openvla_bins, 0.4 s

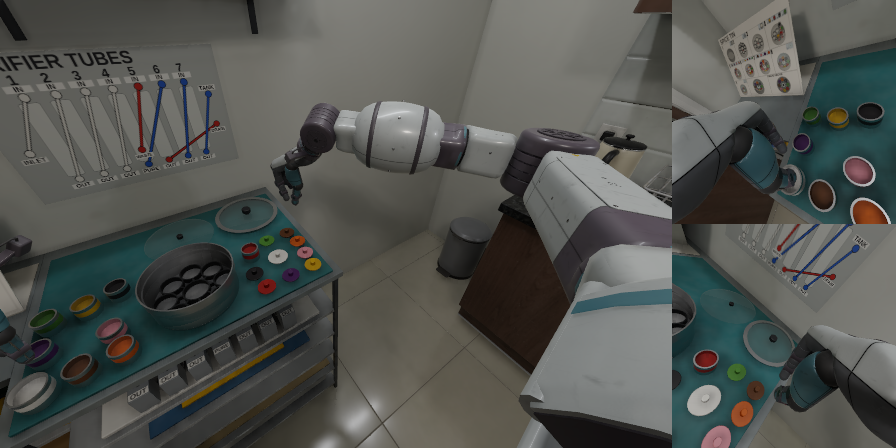R -135 -80 772, -1 78 62, -75 -41 51, 4, tips 21 41 153, 24 76 155, 8 54 93. L -560 218 445, 9 79 60, 98 5 -21, 18, tips 22 -30 154, 23 -82 155, 9 -54 93. Base. Camera 1420, 0 -78 -62

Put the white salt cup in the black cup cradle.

128 128 128 128 128 128 9 128 128 128 128 128 128 128 128 128 113 156 131 129 130 126 16 128 123 128 128 131 128 128 128 128 128 128 128
